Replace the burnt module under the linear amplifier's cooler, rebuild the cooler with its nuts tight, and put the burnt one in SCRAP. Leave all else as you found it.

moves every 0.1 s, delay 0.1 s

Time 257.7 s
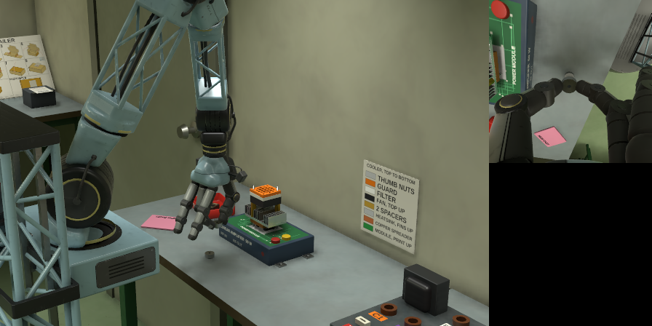C518 R484687718501600500430501428018t500476675i530607671m500517677r470602673e468527646

R530464521500495501500
R540474527500493501500
R546482531500491500500
R548486533500491500500
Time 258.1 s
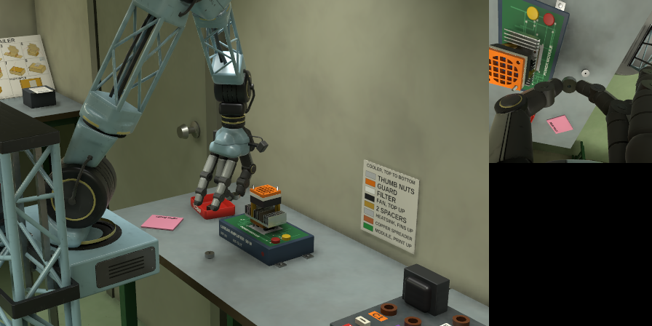C518 R499674729500600500438500421018t500476675i530607671m500517677r470602673e474530643

R546488532500492500500
R540490528500493499500
R533491522501494499500
R523493516501496499500
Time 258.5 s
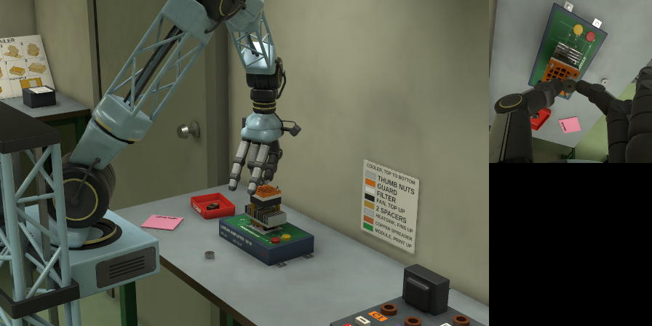C518 R517670741499600500447499415018t500476675i530607671m500517677r470602673e487539647

R516496510500497499500
R507498506
R502499502
hold
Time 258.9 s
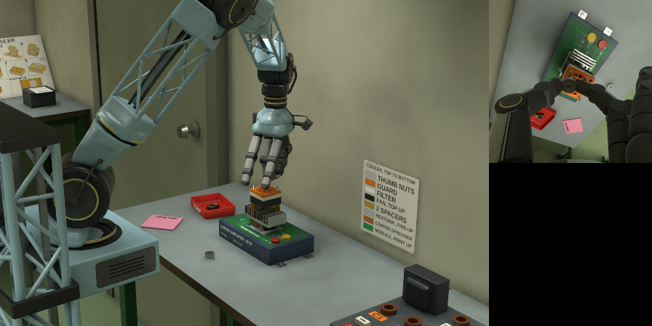C518 R521669744500600499450499414018t500476675i530607671m500517677r470602673e490541648

hold
R502507497
R503513494
R503515496501500500500
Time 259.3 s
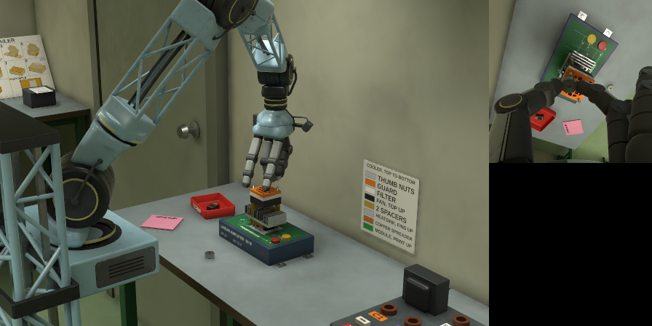C518 R522672742500600499450500414018t500476675i530607671m500517677r470602673e491542648

R501512499
R500510500
R500508500
hold
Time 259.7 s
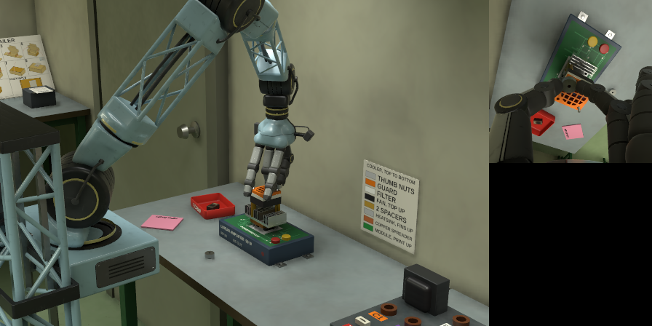C518 R522676742500600500450500414018t500476675i530607671m500518677r470602673e493543649

R500501500
hold
hold
R500500500500512500500
R500500500500525500500
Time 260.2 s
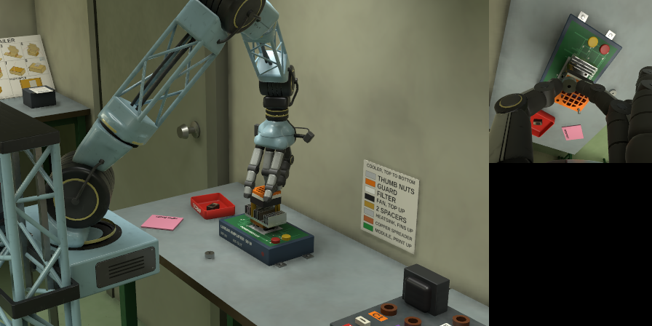C518 R522677742500600500448500415018t500476675i530607671m500517677r470602673e492543650

R500500500500536500500
R500500500500543500500
R500500500500546500500
R500500500500547500500
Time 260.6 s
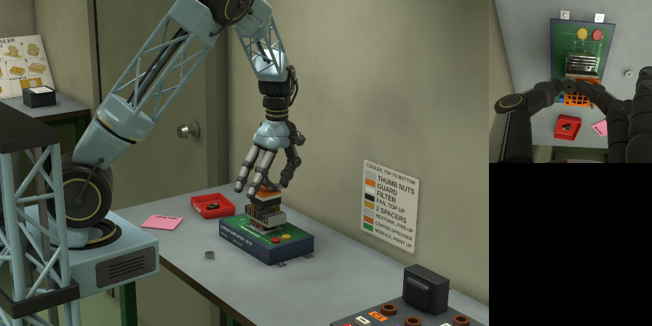C518 R522676742500600500410500457018t500476675i530607671m500517677r470602673e485539655

R500500500500548500500
R500500499500547500500
R500500499500547500500
R500500499500547500500
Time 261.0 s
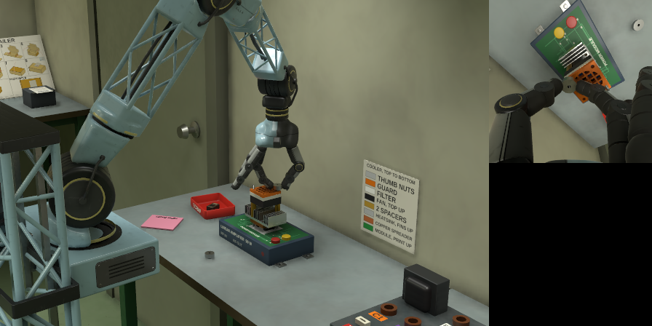C518 R522676743500600500402500518018t500476675i530607671m500517677r470602673e480537660

R500500499500547500500
R499500499500547500500
R499500498500547500500
R499500498500547500500
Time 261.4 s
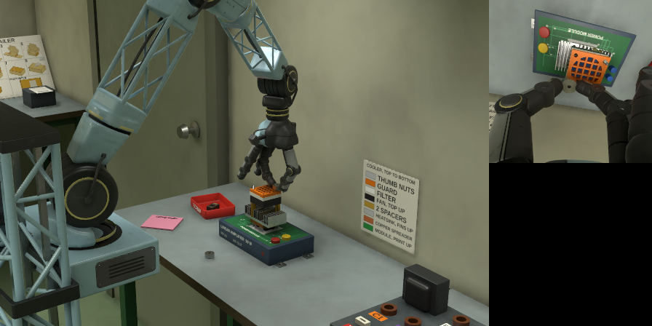C518 R523676743500600500438500578018t500476675i530607671m500517677r470602673e474534666

R499500499500547500500
R499500499500547501500
R499500499500547501500
R498501499500547500500
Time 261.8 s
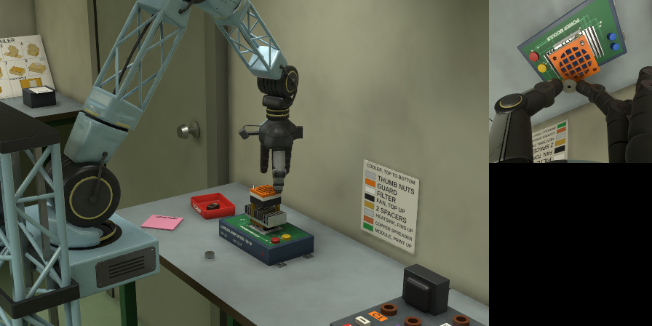C518 R523676743500600500514500599018t500476675i530607671m500518677r470602673e467533672

R498500499500546500500
R498500499500545501500
R498501499500544501500
R498501499500545500500
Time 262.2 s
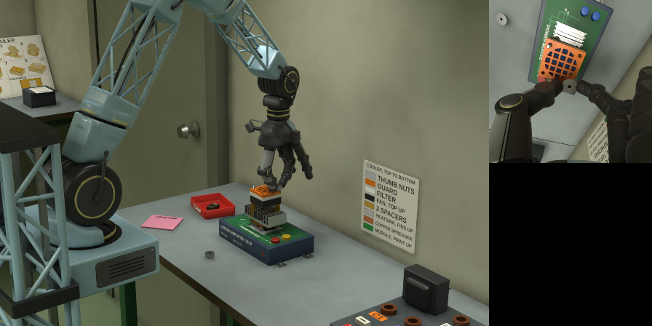C518 R523676742500600501575500566018t500477675i530607671m500518677r470602673e462532677

R498500500500545500500
R498500500500545501500
R498501500500545501500
R498501500500545501500
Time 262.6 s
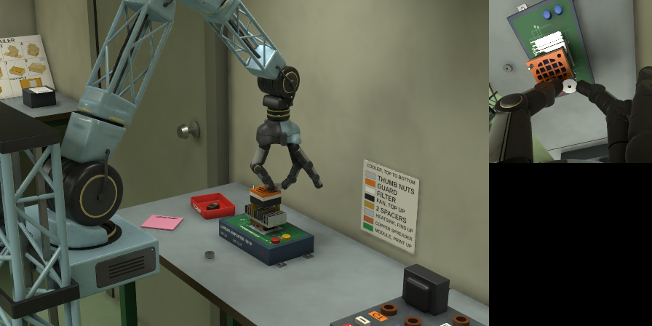C518 R523676742500600501600500504018t500477675i530607671m500518677r470602673e458532681

R498501501500544501500
R498501501499544500500
R499501501499545500500
R499501501500546501500
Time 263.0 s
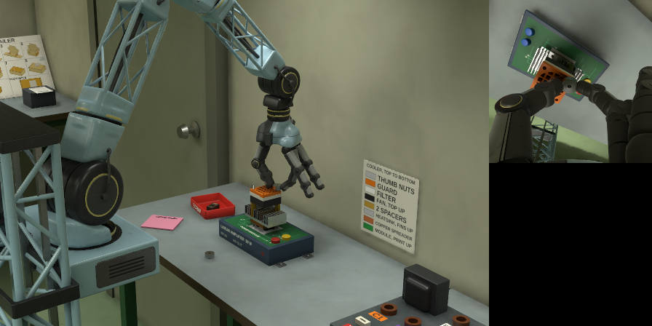C518 R523676742500600500580500440018t500477675i530607671m500518677r470602673e453533686

R499501501500547501500
R499501501500547500500
R499501501500547500500
R499501501500547500500
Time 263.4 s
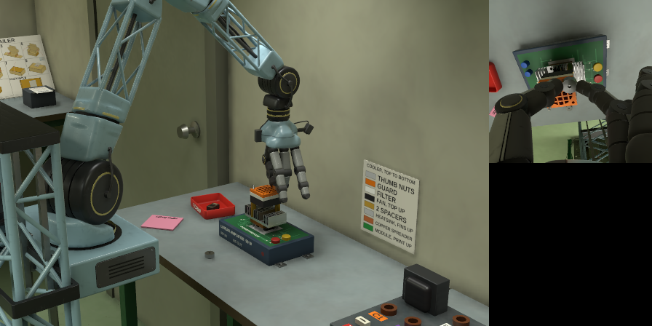C518 R523676742500600500529500404018t500477675i530607671m500518677r470602673e449533690

R500501501500547500500
R500501501500547500500t500507497m500487495
R500501501500547501500t500499500m500499500
R500501501500539501500m500501500e492505510
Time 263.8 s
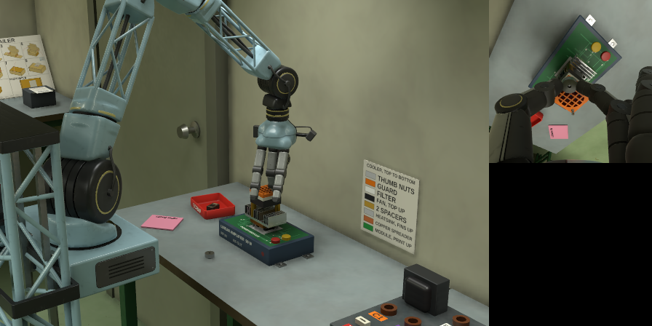C518 R522676742500600500459500409019t500476675i530607671m500518678r470602673e444535696

R500501500500521500500
R500501500t500499500
Rm500500499
Rt500495500m500503500
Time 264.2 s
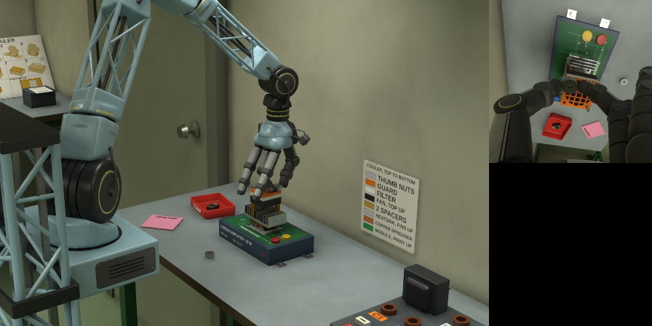C518 R522676742500600500429500430023t500475675i530607671m500521678r470602673e442536698

Rm500503500
Rt500497500m500503500
R500500500500493500500i500507495m500504500r500509494
R500500499500481500500t500501500r500513491
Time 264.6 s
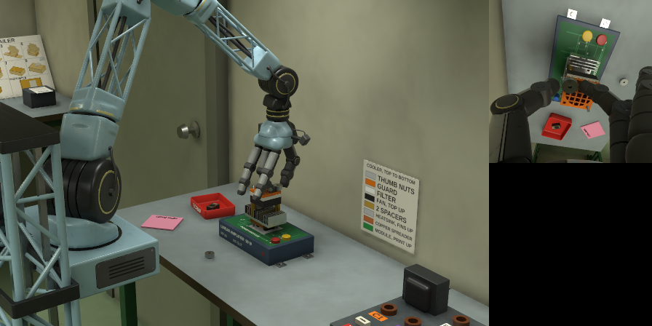C518 R522677742500600500430500428030t500471675i530608671m500524678r470603673e442536698

R501499499500469500500i500507495r500513491
R501499500500460500500i500506495r500509493
R500499500500454500500i500506495r500506495
R500500500500453500500t500500501i500505496r500506495
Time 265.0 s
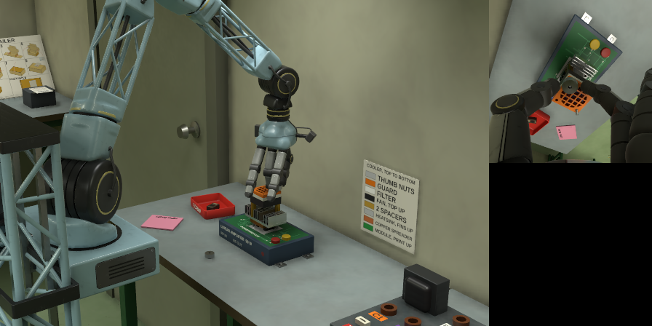C518 R523676742500600500465500406032t500471675i530614666m500526678r470616664e445535695

R500500500500453499500i500506495r500506496
R500500500500453499500i500505496
R500499500500453500500i500505496r500503498
R500499500500454500500i500505496
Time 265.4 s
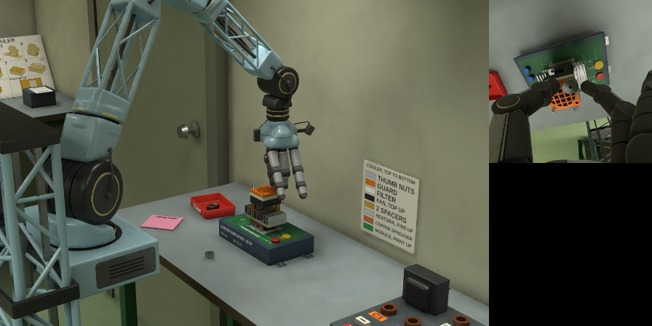C518 R523676742501600500544499410032t500471676i530616664m500526678r470623658e451533688

R500500500500455500500t500499500i500505496
R500500500500455500500i500505495
R501500500500455500500i500504496r500501499
R500500500500455501500i500505496
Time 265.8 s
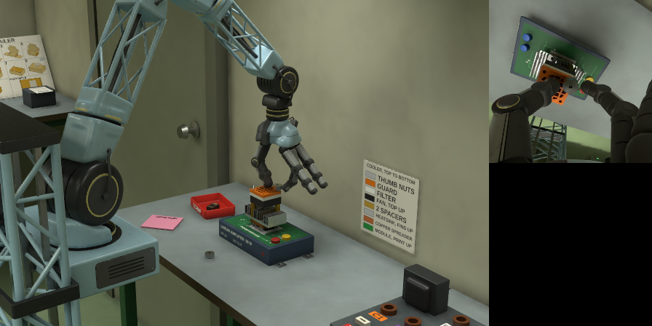C518 R523676742501600500592499460033t500471676i530621661m500526678r470623658e455533684

R500499500500455501500i500503497
R500499500500455500500i500504496r500502498
R500500500500455500500i500502498
R500500500500456500500
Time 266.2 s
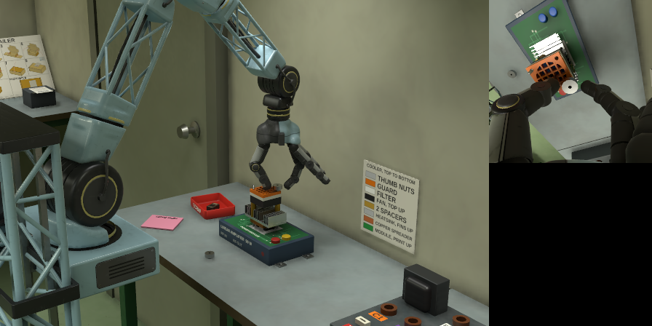C518 R523676743500600500596500528033t500470676i530624658m500526678r470623658e460533679

R500500500500456500500
R500500500500455500500
R499500500500455500500
R500500500500455500500e514501487
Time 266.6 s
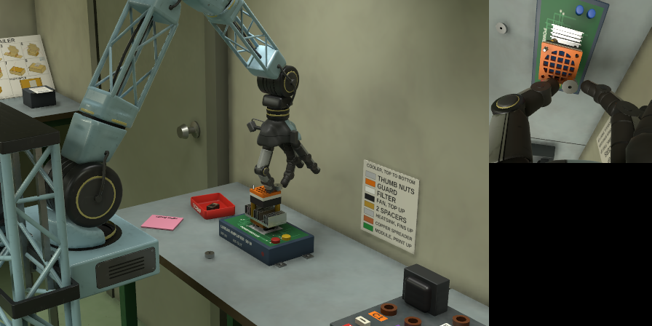C518 R523676743500600500557500582033t500470676i530625657m500526678r470623659e464533675

R500500499500455500500
R500500499500454500500
R499500500500453500500
R500500500500453500500
